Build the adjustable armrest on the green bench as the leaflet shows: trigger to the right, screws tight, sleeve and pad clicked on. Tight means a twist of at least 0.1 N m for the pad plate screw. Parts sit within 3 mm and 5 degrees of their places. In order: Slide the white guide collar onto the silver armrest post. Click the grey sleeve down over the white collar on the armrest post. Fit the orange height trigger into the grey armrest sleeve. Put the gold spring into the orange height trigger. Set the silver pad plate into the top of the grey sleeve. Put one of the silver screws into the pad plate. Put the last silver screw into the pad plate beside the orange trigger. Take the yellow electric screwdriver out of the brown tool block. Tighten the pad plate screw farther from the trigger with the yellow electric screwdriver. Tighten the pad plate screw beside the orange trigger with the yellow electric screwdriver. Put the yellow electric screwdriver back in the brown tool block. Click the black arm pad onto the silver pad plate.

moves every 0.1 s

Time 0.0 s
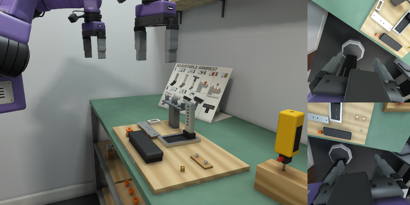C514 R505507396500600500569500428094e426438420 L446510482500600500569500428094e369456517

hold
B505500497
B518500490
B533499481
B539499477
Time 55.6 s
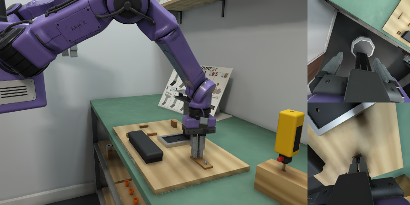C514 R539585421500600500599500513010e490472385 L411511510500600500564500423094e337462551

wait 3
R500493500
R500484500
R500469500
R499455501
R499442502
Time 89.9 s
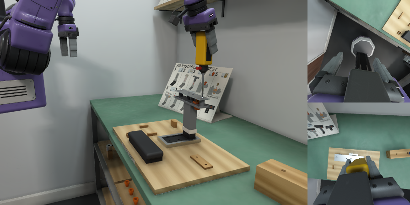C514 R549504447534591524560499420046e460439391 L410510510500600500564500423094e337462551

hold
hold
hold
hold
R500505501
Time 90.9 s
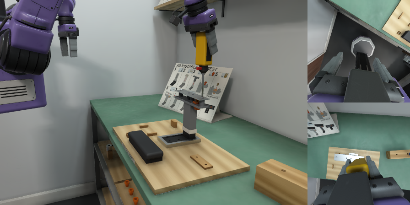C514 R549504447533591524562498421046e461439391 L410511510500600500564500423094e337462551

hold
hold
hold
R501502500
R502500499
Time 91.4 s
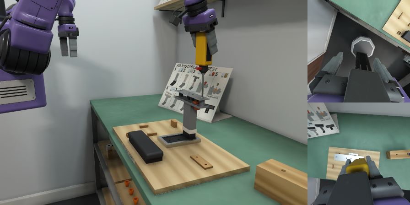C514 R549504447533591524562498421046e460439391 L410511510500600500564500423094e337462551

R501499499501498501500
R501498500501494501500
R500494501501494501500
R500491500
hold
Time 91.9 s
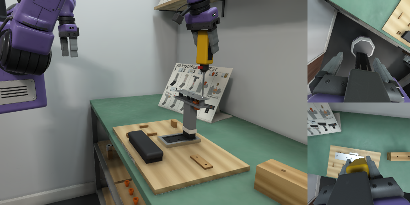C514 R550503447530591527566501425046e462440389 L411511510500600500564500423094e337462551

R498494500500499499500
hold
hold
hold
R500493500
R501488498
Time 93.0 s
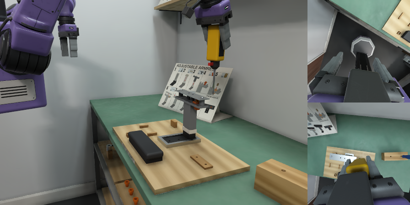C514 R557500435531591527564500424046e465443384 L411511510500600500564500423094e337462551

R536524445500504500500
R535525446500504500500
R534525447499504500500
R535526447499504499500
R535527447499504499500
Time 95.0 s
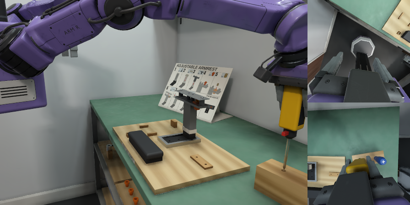C514 R591536384534591522554500416046e489476374 L411511510500600500564500423094e337462551

R498509500
R499518500
R500527500
R499534500
R499534500
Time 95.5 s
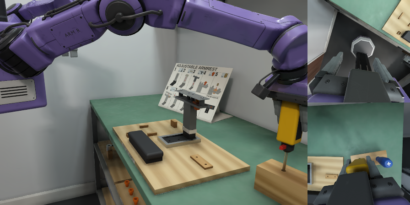C514 R591547384534591522554500416046e490479374 L411511510500600500564500423094e337462551

R499526500
R499515500
R499506500
R499501500
hold
hold
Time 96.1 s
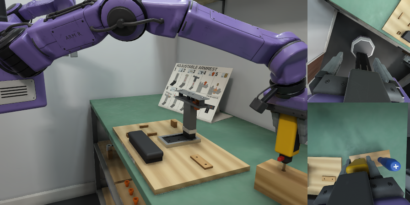C514 R591553384534591522554500416046e491482374 L411511510500600500564500423094e337462551

R499500500500499500520
hold
R499500500
hold
hold
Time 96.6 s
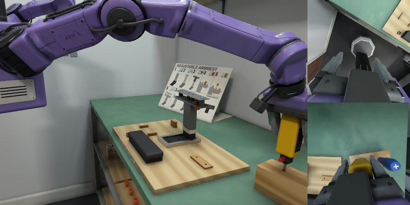C514 R591553384534591523555500417066e491482374 L411511510500600500564500423094e337462551

hold
hold
R500484500
R500467500
R500448500
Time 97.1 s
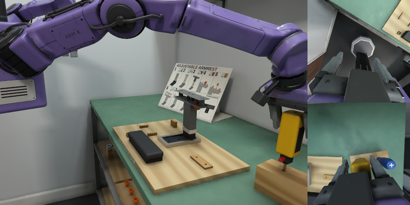C514 R591547384534591523555500417066e490480374 L411511510500600500564500423094e337462551

R497440502499499500500
R484446510498493502500
R468461518497486504500e480470487
R453483526496481505500e475468480
R445501530496478505514
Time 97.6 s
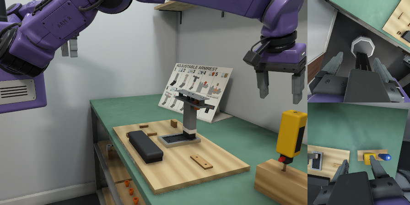C514 R580529391527593524567500426066e484468370 L411511510500600500564500423094e337462551

R441514533495477505500
R440520533495477505500
R440524533494477505500
R441525533494477505500
R441526533494477505500e486480506
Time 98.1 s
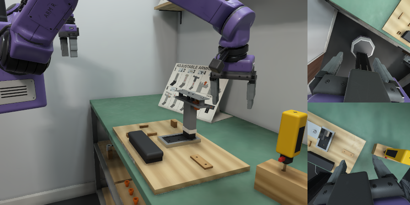C514 R556538404513596523588499452080e474459365 L411511510500600500564500423094e337462551

R441525532494477504500e487476517
R441526531494477503500e488477519
R441526531493477503500
R441525531493477502500
R442525530493477502500
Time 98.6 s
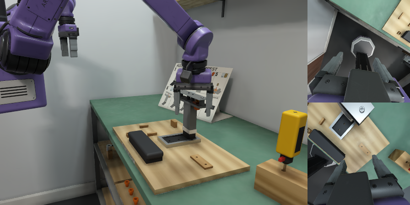C514 R531549418503599516599499484080e469450372 L411511510500600500564500423094e337462551

R443525530494477502500
R444526530494477501500
R445527530494477500500
R446529529494478500500
R449533527493478500500
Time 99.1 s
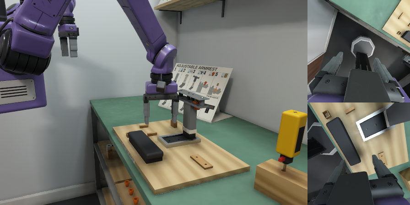C514 R508561431499600506598500518080e468446382 L411511510500600500564500423094e337462551

R454537525494479499500e510502542
R464538519495482499500
R476534513497486499500
R488523506
R495512502500496500500
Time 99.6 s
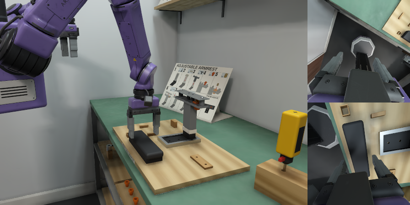C514 R495574437500600500592500538080e473448398 L411511510500600500564500423094e337462551

hold
R500500500
hold
hold
hold
R501509501
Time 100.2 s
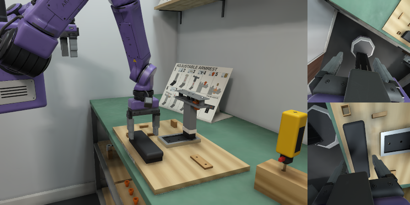C514 R495575437500600500592500539080e473449399 L411511510500600500564500423094e337462551

R501519503500501500500
R501526503
R501526502
R500518500
R500511499
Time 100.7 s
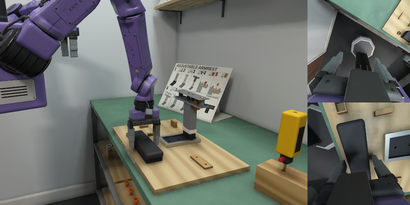C514 R496584438499600500592501538080e478454405 L411511510500600500564500423094e337462551

R500504500
hold
hold
R500500500500500499469
hold
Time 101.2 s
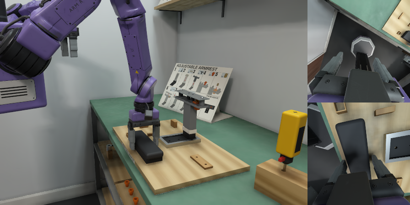C514 R496585438500600500592500538063e478454406 L411511510500600500564500423094e337462551

hold
hold
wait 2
R500492500
R500482500
R502466501
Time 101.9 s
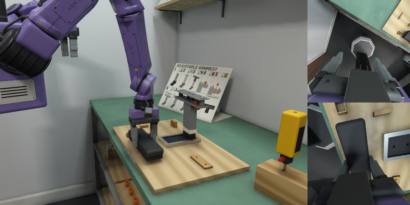C514 R496581438500600500592500538059e477453405 L411511510500600500564500423094e337462551

R504454502
R510443506
R517438510
R526438515
R534441519
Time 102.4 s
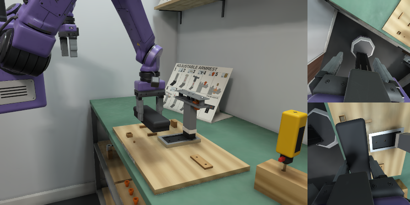C514 R501560441501600500592499538059e469445392 L410511510500600500564500423094e337462551

R541447523
R546452526
R550458529
R553463530
R555469531
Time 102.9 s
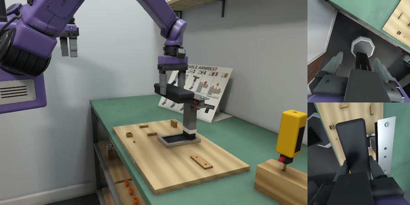C514 R523538453500600500592501538059e471447395 L411511510500600500564500423094e337462551

R555476531
R546492526
R534507519
R519512511
hold
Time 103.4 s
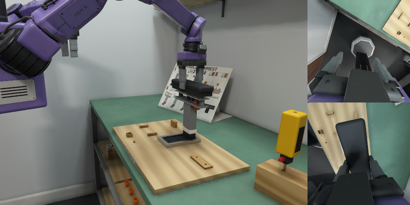C514 R539537462500600500592500538059e480456407 L411511510500600500564500423094e337462551

R502502501
hold
hold
hold
R500502499
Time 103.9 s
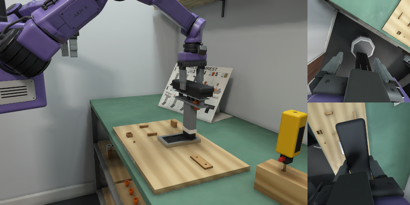C514 R539537462500600500592500538059e480457408 L411511510500600500564500423094e337462551

R500504499
R500506499
R500506499
R500505500
R500505500
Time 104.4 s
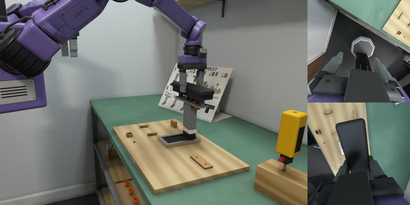C514 R539540462500600500592500538059e480457408 L411511510500600500564500423094e337462551

R500505500
R500505500
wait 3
R500506500
R500509500e504504498
R500513500
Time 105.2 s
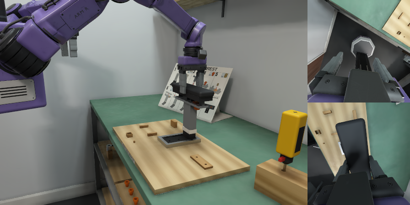C514 R539541462500600500592500538059e481458408 L410510510500600500564500423094e337462551

R501516500
R501516500
R501516500
hold
hold
R501507500
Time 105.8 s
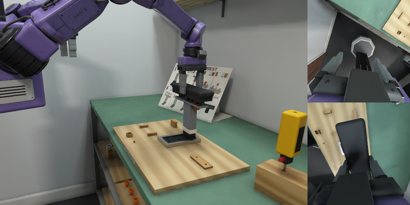C514 R539541462500600500592500538059e482459408 L410510510500600500564500423094e337462551

R501499500
R501498500
hold
hold
hold
